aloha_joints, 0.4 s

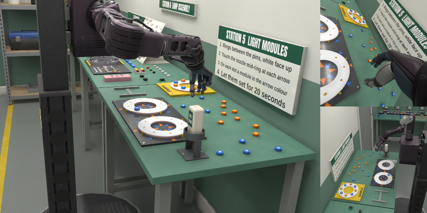R joints 109 99 -121 131 81 -45 -3, 354 -290 944, 0 0 -100, 82 57 0, 42, tips 13 12 105, 20 67 106, 5 67 106, -8 34 56, -18 33 50. Torso joints 674. Base. Camera -170 -1339 1303, 33 88 -34, 94 -34 4
[1.895, 1.730, -2.117, 2.280, 1.414, -0.787, -0.050, 0.52, 0.013, 0.012, 0.105, 0.020, 0.067, 0.106, 0.005, 0.067, 0.106, -0.008, 0.034, 0.056, -0.018, 0.033, 0.050, 0.674, 0.000, 0.000, 0.000]

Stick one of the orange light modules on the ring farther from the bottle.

[1.789, 1.343, -2.163, 2.192, 1.101, -0.626, 0.455, 0.52, 0.013, 0.012, 0.105, 0.020, 0.067, 0.106, 0.005, 0.067, 0.106, -0.008, 0.034, 0.055, -0.018, 0.033, 0.049, 0.674, 0.000, 0.000, 0.000]
